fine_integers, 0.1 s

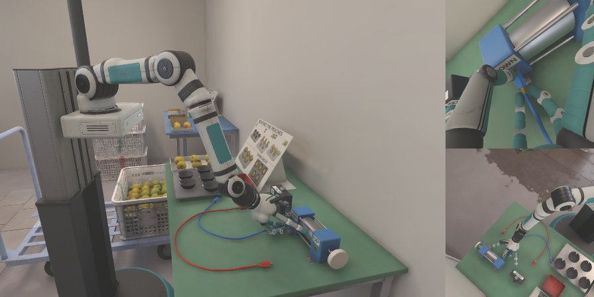R 731 -229 866, 76 14 -63, -62 -11 -77, 30, tips 0 -23 147, 112 -36 130, 13 19 147, -13 19 147, -113 -36 129. Base. Camera 472 -1022 1401, 5 95 -31, 100 -5 0
73089,-22925,86624,-18133,15167,-7184,2977,0,-2271,14679,11197,-3627,12961,1341,1853,14674,-1333,1883,14650,-11250,-3630,12945,0,0,0

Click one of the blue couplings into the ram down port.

73054,-22921,86645,-18132,15165,-7187,2794,0,-2071,14679,11243,-3636,12916,1241,1753,14674,-1333,1783,14650,-11325,-3641,12910,-22,-12,-3
